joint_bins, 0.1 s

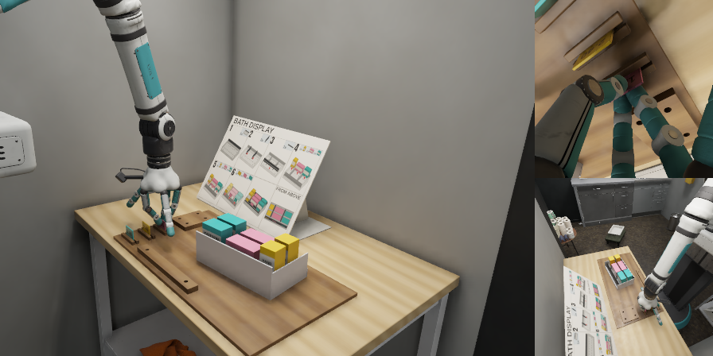R joints -14 55 106 -1 19 21, 533 118 45, 1 0 -100, 99 -11 1, 2, tips 0 -8 148, 112 -37 129, 6 7 151, -7 7 150, -111 -36 131. Torso joints 885. Base. Camera -63 -767 518, 72 62 -32, 67 -74 4

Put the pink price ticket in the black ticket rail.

128 127 129 128 128 128 0 128 130 127 126 128 130 127 127 127 128 128 128 131 130 130 128 128 128 128
